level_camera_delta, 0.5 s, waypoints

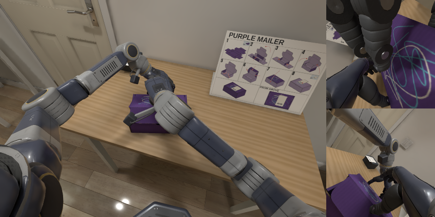R -34 431 388, -5 90 42, -31 -42 85, 82, tips 14 -1 125, 21 97 126, 4 96 126, -13 97 122, -28 96 106. L -14 534 499, 0 100 1, -100 0 -4, 80, tips 15 1 124, 21 -94 125, 4 -94 125, -12 -95 121, -28 -94 107. Base. Head 12 52. Camera 1384, 0 79 61, 100 0 0

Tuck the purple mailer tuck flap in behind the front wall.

R502501501502500500490t500499500i500488500m500489500r500488500l500489503 L501501499500500500478t501488500i500514500m500512500r500512500l500512502 B500500500
